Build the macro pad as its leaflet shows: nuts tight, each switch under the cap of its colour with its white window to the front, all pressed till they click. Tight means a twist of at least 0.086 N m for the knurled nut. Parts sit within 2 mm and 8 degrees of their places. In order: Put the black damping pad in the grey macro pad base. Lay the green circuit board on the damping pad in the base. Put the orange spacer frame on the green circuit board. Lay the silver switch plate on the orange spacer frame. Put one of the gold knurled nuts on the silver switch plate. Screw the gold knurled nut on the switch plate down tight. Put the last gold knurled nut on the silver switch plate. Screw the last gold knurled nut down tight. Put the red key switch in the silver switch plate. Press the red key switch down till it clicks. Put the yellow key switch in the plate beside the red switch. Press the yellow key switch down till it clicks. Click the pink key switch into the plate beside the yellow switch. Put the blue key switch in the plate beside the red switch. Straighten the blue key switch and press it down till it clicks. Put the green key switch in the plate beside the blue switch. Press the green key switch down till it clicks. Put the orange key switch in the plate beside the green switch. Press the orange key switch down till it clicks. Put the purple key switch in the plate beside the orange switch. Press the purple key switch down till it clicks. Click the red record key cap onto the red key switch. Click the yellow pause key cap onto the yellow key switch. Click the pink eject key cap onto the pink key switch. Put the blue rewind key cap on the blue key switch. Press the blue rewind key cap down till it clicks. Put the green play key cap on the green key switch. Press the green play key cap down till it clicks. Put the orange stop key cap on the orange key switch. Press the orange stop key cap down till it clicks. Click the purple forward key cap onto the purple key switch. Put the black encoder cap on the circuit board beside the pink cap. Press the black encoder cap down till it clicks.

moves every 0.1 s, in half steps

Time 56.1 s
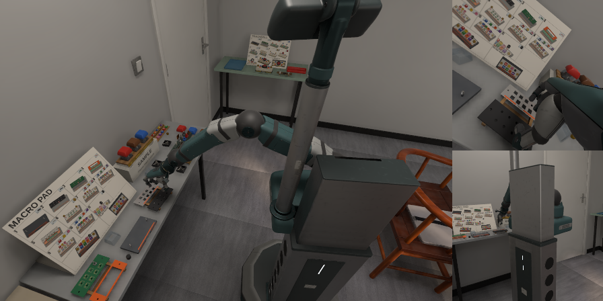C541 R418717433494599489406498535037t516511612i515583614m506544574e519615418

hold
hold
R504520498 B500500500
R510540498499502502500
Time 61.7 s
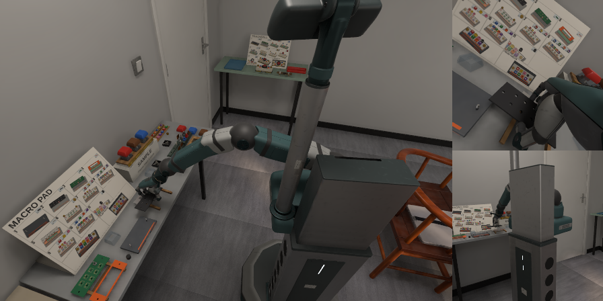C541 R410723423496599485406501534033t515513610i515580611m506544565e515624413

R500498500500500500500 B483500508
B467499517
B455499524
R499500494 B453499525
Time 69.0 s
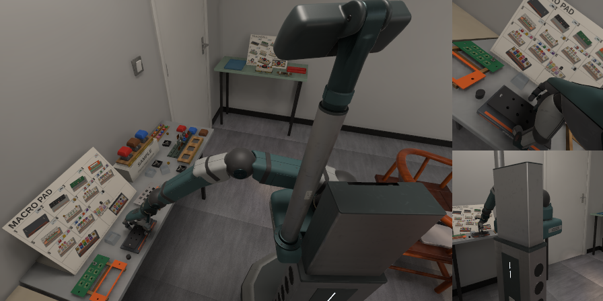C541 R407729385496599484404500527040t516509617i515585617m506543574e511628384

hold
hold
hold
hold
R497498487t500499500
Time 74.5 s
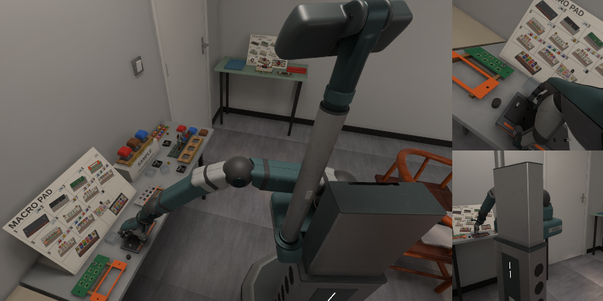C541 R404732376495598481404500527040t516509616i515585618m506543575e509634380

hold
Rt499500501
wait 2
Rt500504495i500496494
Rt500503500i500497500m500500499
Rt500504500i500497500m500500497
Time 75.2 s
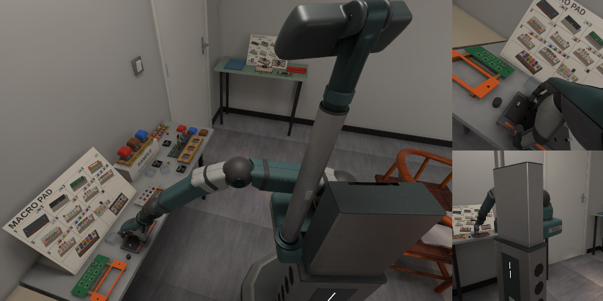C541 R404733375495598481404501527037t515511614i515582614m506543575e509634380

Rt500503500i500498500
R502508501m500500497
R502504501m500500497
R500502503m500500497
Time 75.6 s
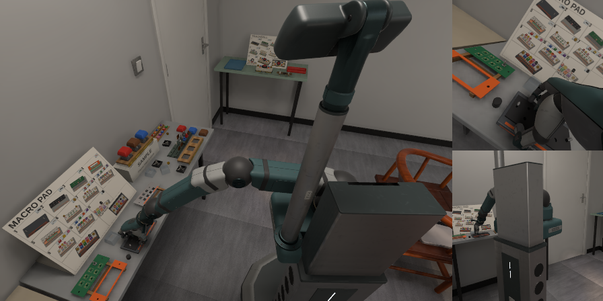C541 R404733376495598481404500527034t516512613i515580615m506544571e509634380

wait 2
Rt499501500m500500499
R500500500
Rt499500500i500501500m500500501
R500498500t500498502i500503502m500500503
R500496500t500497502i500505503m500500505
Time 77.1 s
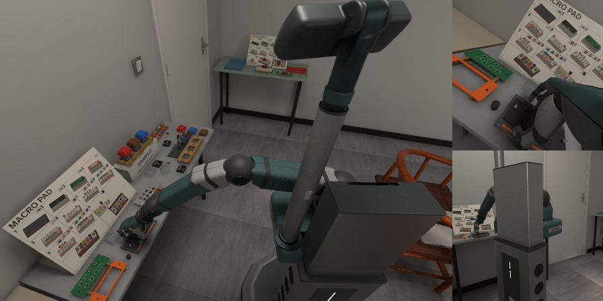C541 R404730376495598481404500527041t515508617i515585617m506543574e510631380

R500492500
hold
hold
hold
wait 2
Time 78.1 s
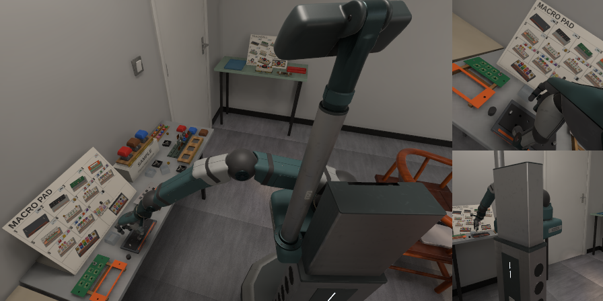C541 R404721376494598481404500527041t515508617i515585617m506543574e511626380

R500476500
R500490500
hold
hold
hold
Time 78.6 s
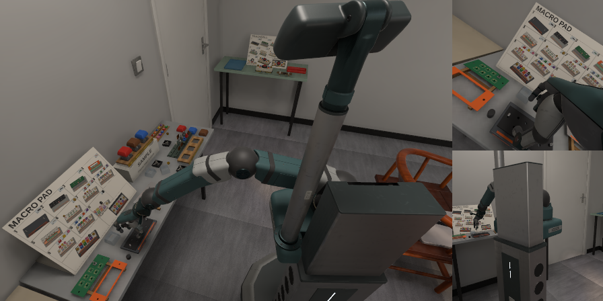C541 R404719376495598481404500527041t515508617i515585617m506543574e512624380

Rt500498502i500503503
Rt501492506i499510507
Rt499485507i500514507
Rt498483504i501515503
Rt501489501
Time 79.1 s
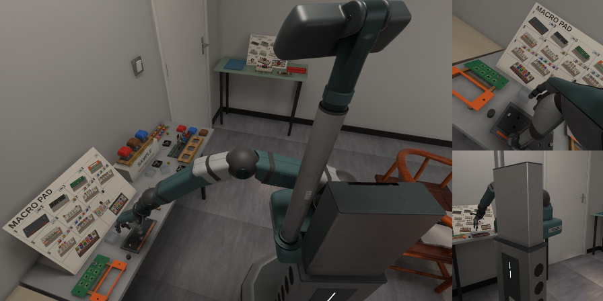C541 R404719376495598481404500527063t515494624i515600625m506543574e512624380

Rt501494499i501506499
hold
Ri500501500
hold
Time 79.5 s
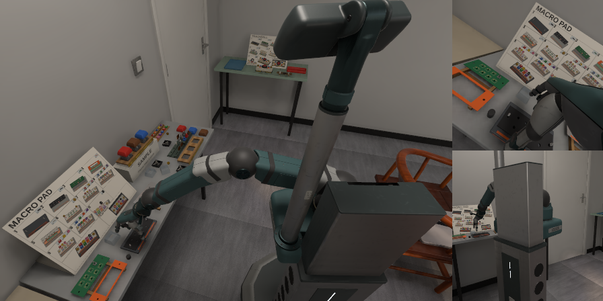C541 R404719376495598481404500527071t516488623i516606624m506543574e512624380

hold
R506500524500504500500t499515502i499491502
R511500549500508500500t499518502i499488502
R520498576500512500500t500516501i500487501
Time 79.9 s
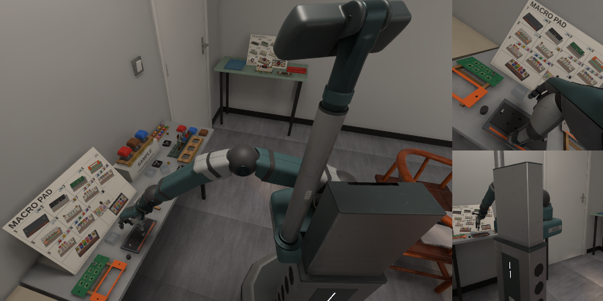C541 R405719382494598481405500530052t515502625i515596626m506543574e512623382

R523498595500514500500t500510500i500489500
R525498607500516500500i500491500
R526500613500518500500t500506500i500496500m500500499
R526500616500518500500t500501500i500497500m500501500
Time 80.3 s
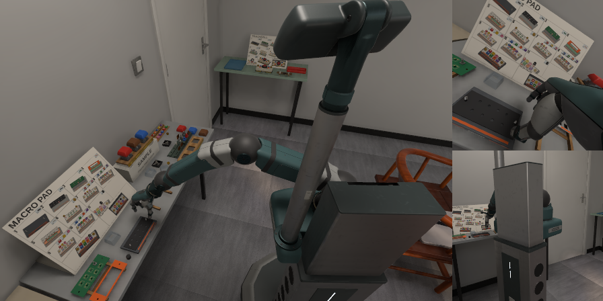C541 R410719404491598482409500542040t515510624i515586626m506544574e514620391

R529500615500518500500t500503500m500500499
R529500615501518498500t500499500i500501500m500500501
R532500615501518498500t500498500i500499500
R536500613500518500500t500498500
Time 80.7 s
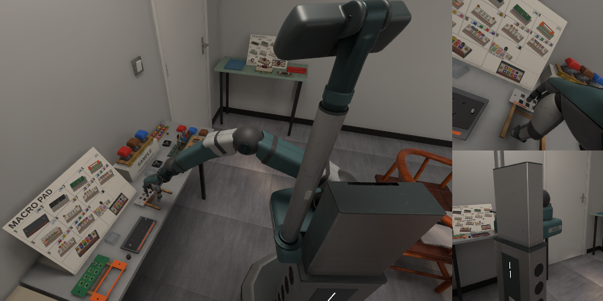C541 R415719424490598483414500552039t515510624i515586626m506544574e517619401

R538500613500518500500i500499500
R541498610500518500500
R544500610500518500500
R551500608502518501500
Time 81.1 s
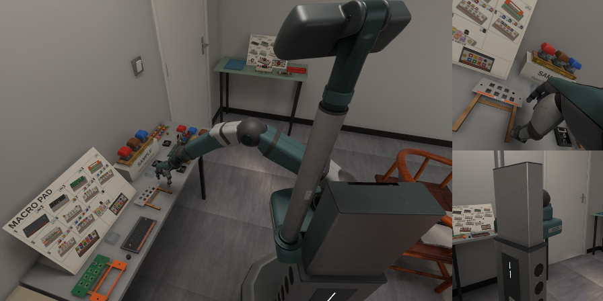C541 R424719449487598484423500564040t515509624i515585626m506544575e521618411

R555500606502518501500
R556498604501518498500
R559500604501518498500
R564500601500518500500
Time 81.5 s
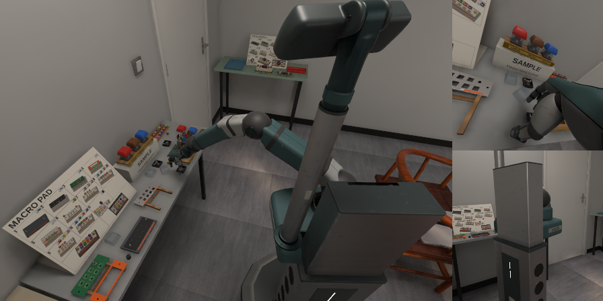C541 R434719468486598486431500572040t515509624i515585626m506544575e526617420

R567500598500518500500
R569498595500518500500
R574500596500518500500
R576500593500518500500
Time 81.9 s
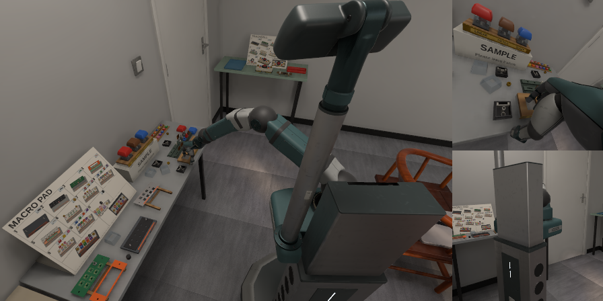C541 R450719490484598488442500582040t515509624i515585626m506544575e532616428

R579500590501518498500
R580500585501518498500
R584500583502518501500
R588500582502518501500
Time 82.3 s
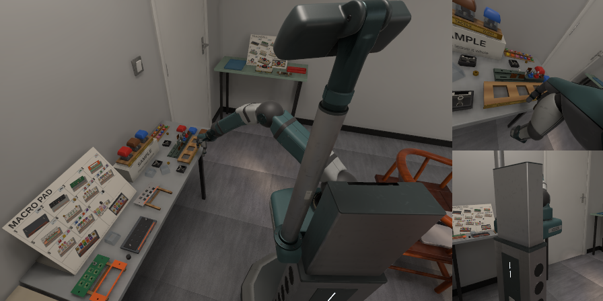C541 R466719507482598491453499588040t515509624i515585626m506544575e539616435

R591500579500518500500
R593500575500518500500
R594500571500518500500
R597498568501518498500
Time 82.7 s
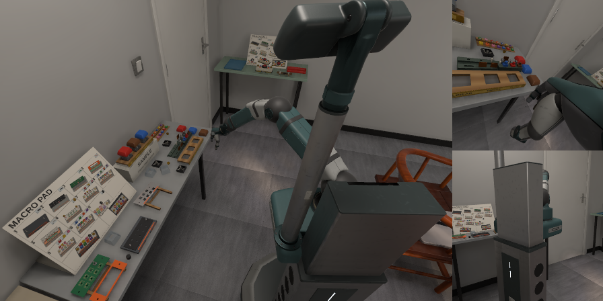C541 R484719522481598494465499594040t515509624i515585626m506544575e547615442

R599498565501518498500
R602500562500518500500
R605500559500518500500
R606500554500518500500
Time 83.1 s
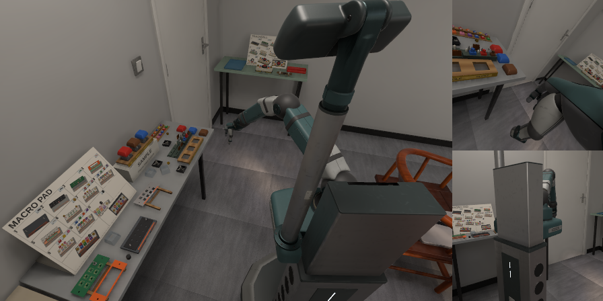C541 R502719533481598496476499597040t515509624i515585626m506544575e556614447

R608500551500518500500
R611500548500518500500
R611500546500518500500
R612500541500518500500
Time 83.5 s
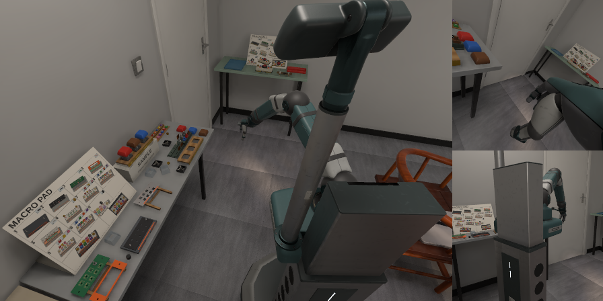C541 R527719544480598499491499600040t515509624i515585626m506544575e566614451

R613500537500518500500
R614500532500518500500
R615500528500518500500
R617500525501518498500
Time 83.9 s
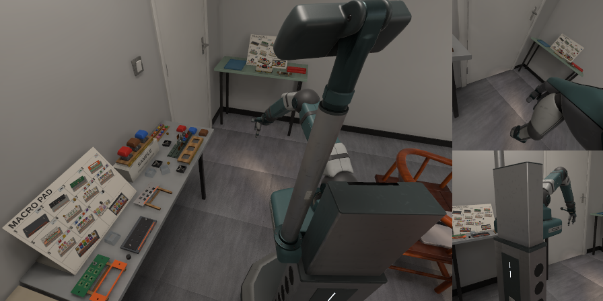C541 R547719550480598501503499600040t515509624i515585626m506544575e576613454

R617500522501518498500
R618500518500518500500
R619498514500520500500
R619498508500518500500
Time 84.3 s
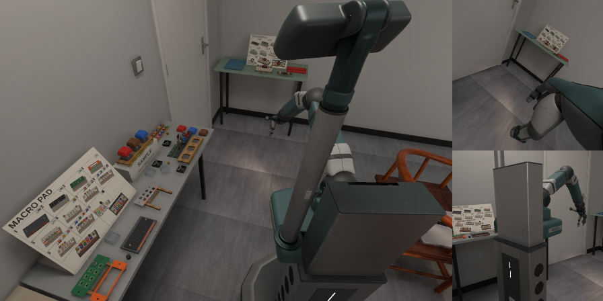C541 R574719554481598504518499598040t515509624i515585626m506544575e586612455

R618500505500518500500
R618502502500518500500
R619502498500518500500
R619500492500518500500
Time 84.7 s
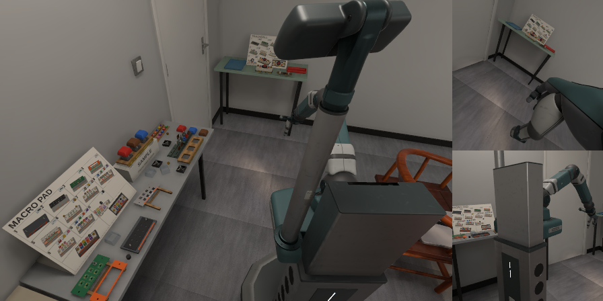C541 R597719554482598507531499595040t515509624i515585626m506544575e596612455

R620500488500518500500
R619500485500518500500
R618500481500518500500
R616498477501518498500
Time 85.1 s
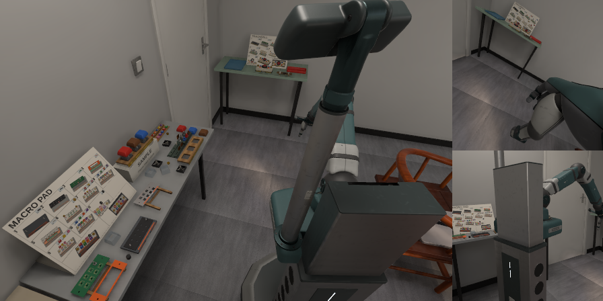C541 R621719551483598509543499590040t515509624i515585626m506544575e606611454

R617498473501518498500
R615500468500520500500
R615500466500520500500
R613500462500518500500
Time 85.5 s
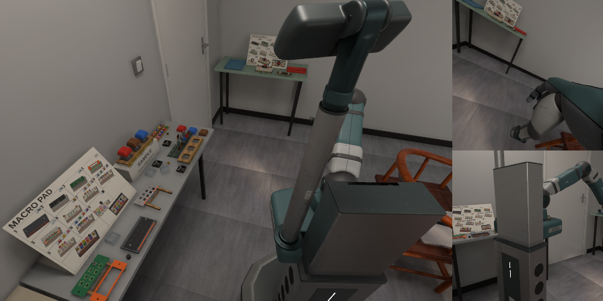C541 R644719545485598512555499583040t515509624i515585626m506544575e616611451

R603500461500518500500
R567500473
hold
hold
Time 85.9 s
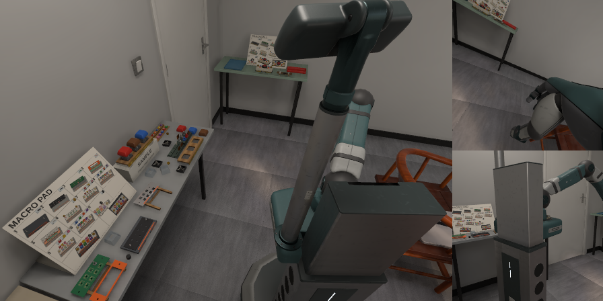C541 R655719541485598513561499579040t515509624i515585626m506544575e622610448

R503500500500500500500
R511500496500502500500
R544500479500508500500
R579500462500514500500
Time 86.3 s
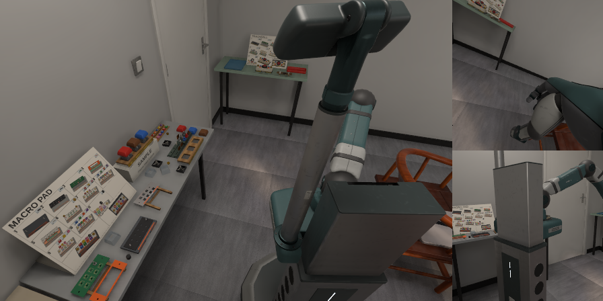C541 R661719538486598513564499577040t515509624i515585626m506544575e624610447

R600500448500518500500
R603500443500518500500
R600500440500518500500
R598500436500520500500
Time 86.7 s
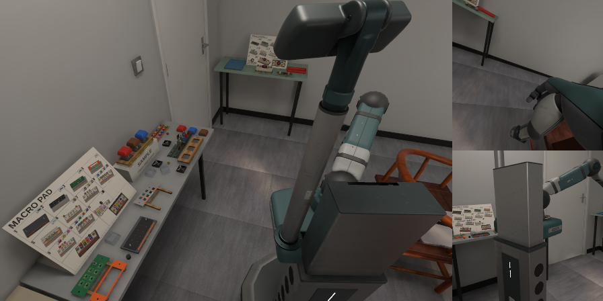C541 R679719528488598515572499569040t515509624i515585626m506544575e633610442

R598500433500520500500
R596500429500518500500
R593500426498518499500
R593500424500518500500
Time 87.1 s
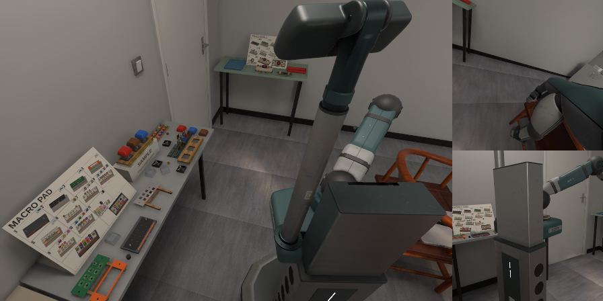C541 R698719514490598516581499559040t515509624i515585626m506544575e641609436

R591500422500520500500
R588500423500520500500
R586500426501518498500
R581500432500516497500
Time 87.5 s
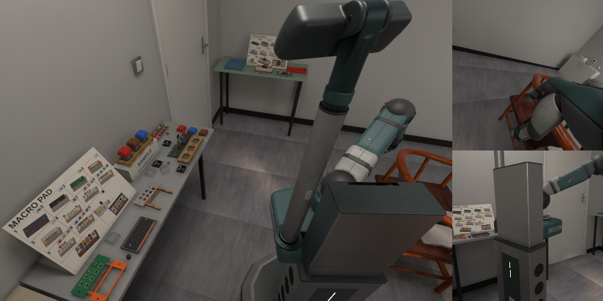C541 R716719499492598518588498547040t515509624i515585626m506544575e648610429

R565500445498512499500
R545500459500510500500
R525498476
hold
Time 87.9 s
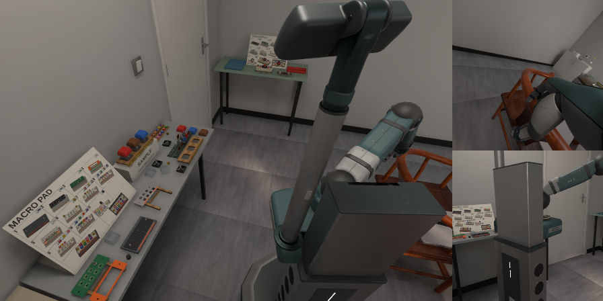C541 R726719491494598519592498540040t515509624i515585626m506544575e652611425

R503500497
hold
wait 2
B500500502
B500500508
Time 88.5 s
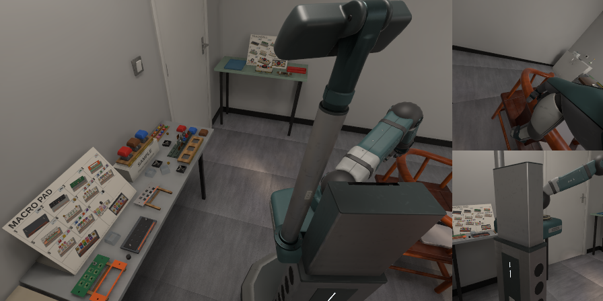C541 R726720491494598518591498541040t515509624i515585626m506544575e652611425

B500500516
B500500526
R499500502 B500500534
B500500542
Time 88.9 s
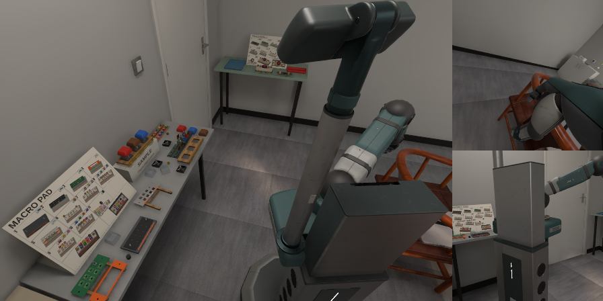C541 R716720501493598518588498548040t515509624i515585626m506544575e648611429

R499500502 B500500549
B500500557
B500500564
R497500500 B501500569
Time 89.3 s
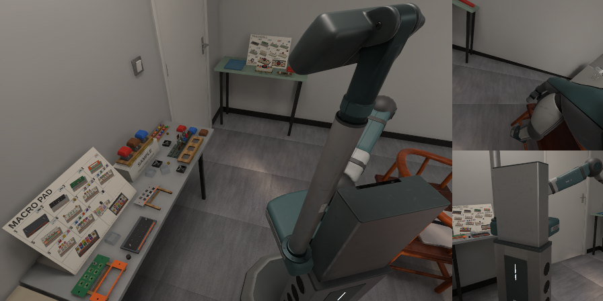C541 R691720520490598516579498562040t515509624i515585626m506544575e637611437

B501500574
B501500578
B500500583
R500498500 B501500585
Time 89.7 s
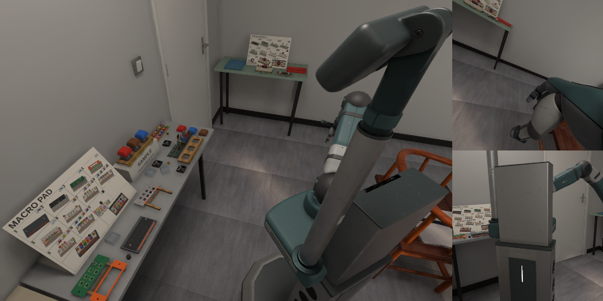C541 R652720538486598514562498578040t515509624i515585626m506544575e620611445

B501500586
B501500587
B501500588
B501500586
